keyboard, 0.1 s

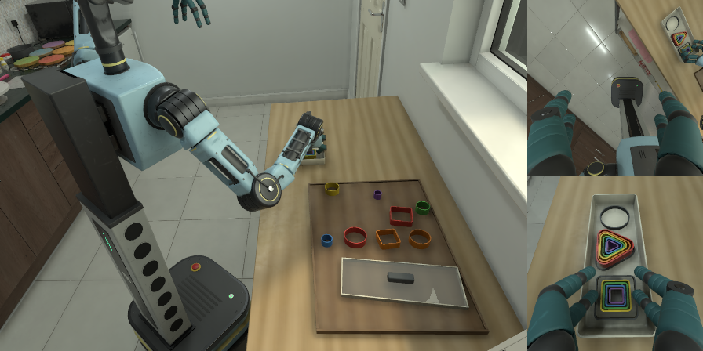R 95 733 1117, 4 77 64, 100 0 -7, 50, tips 19 -33 131, 19 33 131, -19 33 131, -19 -33 131. L -282 298 1314, 0 100 0, 73 0 -68, 112, tips 19 66 131, 19 -66 131, -19 -66 131, -19 66 131. Base. Camera 775, -6 60 79, 99 10 0

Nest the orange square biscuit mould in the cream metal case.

R> d5 r11 s12 e2
